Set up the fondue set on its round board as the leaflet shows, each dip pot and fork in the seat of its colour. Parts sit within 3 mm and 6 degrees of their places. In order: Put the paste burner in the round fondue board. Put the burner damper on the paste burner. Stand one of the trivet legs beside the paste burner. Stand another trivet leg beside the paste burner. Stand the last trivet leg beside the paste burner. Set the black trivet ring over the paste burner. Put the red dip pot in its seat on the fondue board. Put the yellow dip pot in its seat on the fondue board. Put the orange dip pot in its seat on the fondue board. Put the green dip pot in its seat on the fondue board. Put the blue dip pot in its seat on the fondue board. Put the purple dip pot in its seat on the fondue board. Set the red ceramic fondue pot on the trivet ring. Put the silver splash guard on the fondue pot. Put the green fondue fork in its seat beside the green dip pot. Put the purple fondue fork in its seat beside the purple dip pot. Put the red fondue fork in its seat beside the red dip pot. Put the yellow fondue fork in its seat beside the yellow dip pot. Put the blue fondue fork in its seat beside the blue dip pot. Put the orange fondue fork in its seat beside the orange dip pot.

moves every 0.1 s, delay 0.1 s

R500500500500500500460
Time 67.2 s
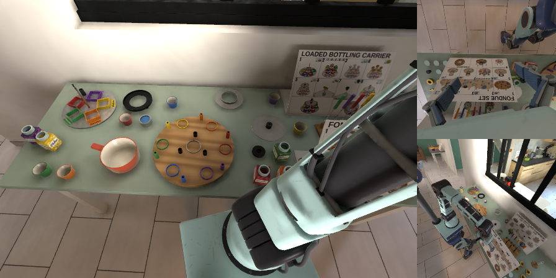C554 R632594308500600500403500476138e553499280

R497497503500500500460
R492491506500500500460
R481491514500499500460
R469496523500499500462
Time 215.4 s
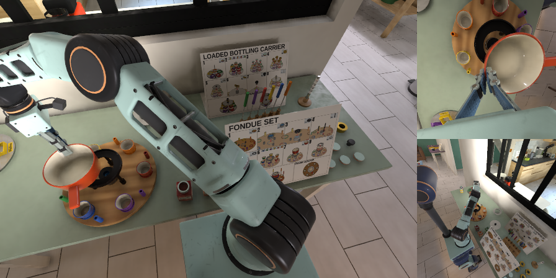C555 R385633337504600492559491420003e464544319

R514505514498489499500
R511506511498494499500
R506507506499497498500
R503505502
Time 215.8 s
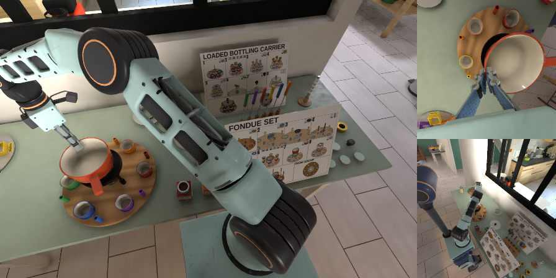C555 R390636343506599492571490430003e467544323

hold
hold
hold
hold
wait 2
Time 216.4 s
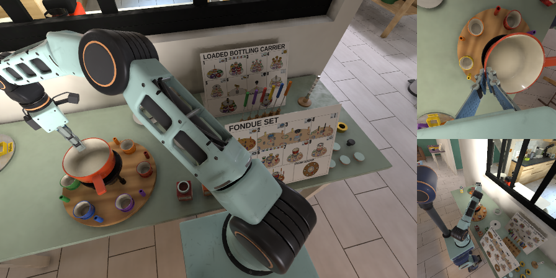C555 R390637343506599492571490430003e467545323

hold
hold
R502498499
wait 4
R502501501497499498500
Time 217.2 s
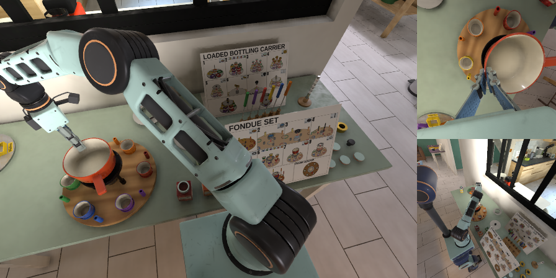C555 R390637343506599492571490430003e467545323

R503504502496498497500
R502507501
R501507500
R501506499
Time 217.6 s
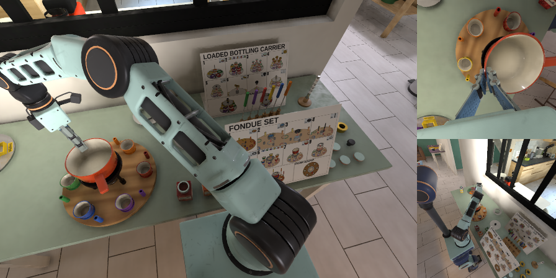C555 R391640343508599490572487432003e466548324

R501504500
R501502500
hold
hold
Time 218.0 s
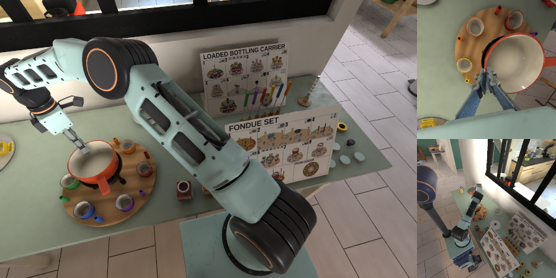C555 R391642344508599490572487432003e465549324

R501500499500500500518
hold
hold
hold
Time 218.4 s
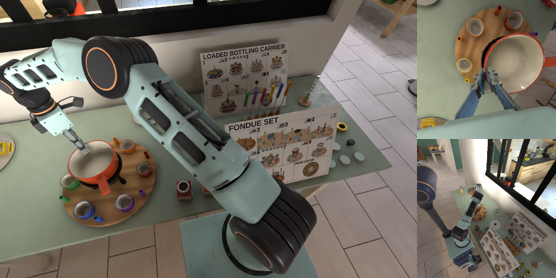C554 R391642343508599491572488432021e465548324

R500500500
R500494500
R500487500
R500477500
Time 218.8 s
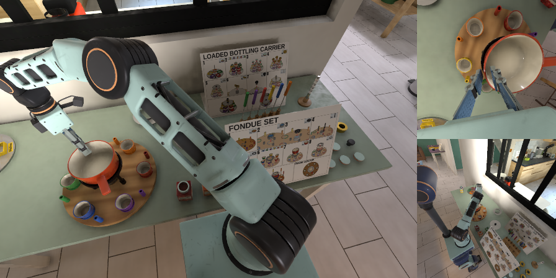C554 R391641343508599490572487432024e465548324

R500469501500501500540
R502460505500504501540
R505456511500509502540
R510466521499513502540
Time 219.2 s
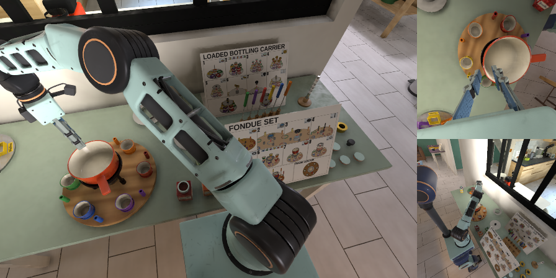C554 R391628344507599490570488430038e468543323

R514481531499515503540
R516497538499517503540
R519506541500518503531
R518514540500518503500
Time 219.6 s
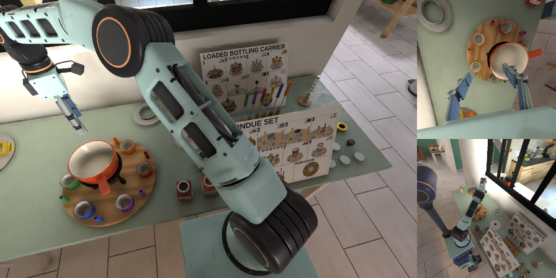C554 R396619357500599488553490416093e475538327

R518519540500518504500
R517521538501518504500
R517523538501518504500
R516523537501518504500
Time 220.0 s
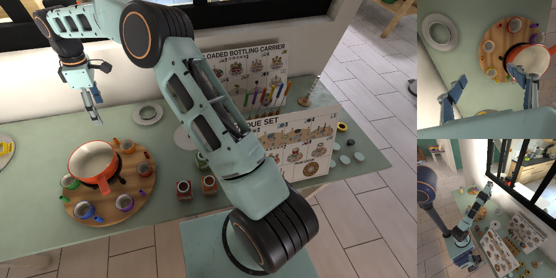C555 R405627375491599490526492404110e483541335

R517524538502518503500
R516523537502518503500
R516524537502518503500
R516525537503518503500
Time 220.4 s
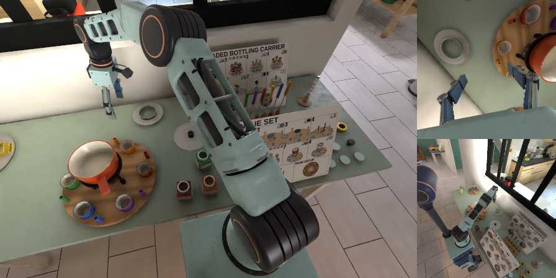C554 R412638392484599495499494400110e487545341

R515527535503518503500
R515528535503518503500
R514529533503518503500
R514532530503518503500
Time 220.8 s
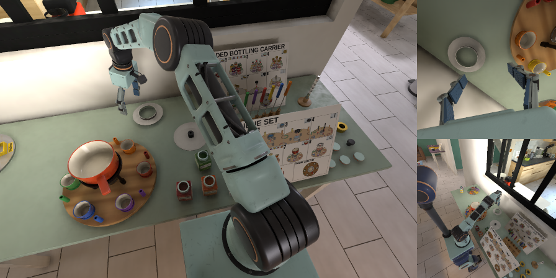C555 R419650407480598503473497404110e489552345

R513534527504517502500
R509533521503512502500
R505530514502508501500
R503523507
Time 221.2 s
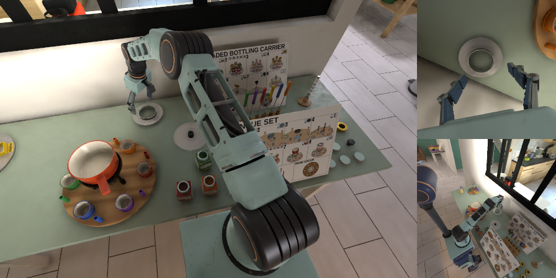C554 R423662417478597510454499411110e489559348

R501514502
R501507501501500500500
hold
hold
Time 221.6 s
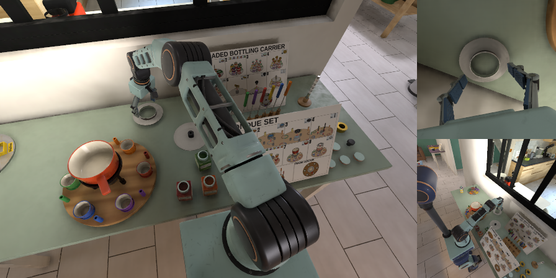C554 R424669419478597512451500413110e489563349

hold
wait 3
R499500500
hold
hold
